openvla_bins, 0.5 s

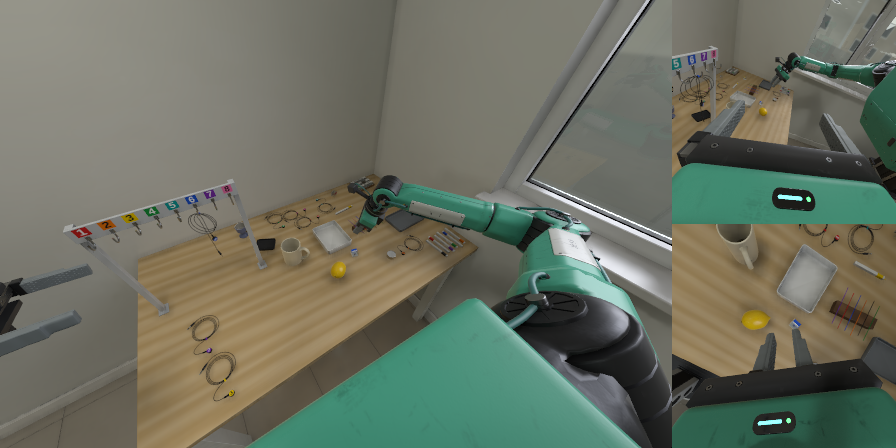R 78 12 796, -32 49 81, 32 -75 58, 24. L -403 106 344, 79 -30 53, 61 41 -68, 110. Base. Head -29 44. Camera 781, 0 -72 -69

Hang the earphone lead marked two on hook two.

212 131 174 121 153 158 56 128 128 128 128 128 128 255 128 128 128 128 128
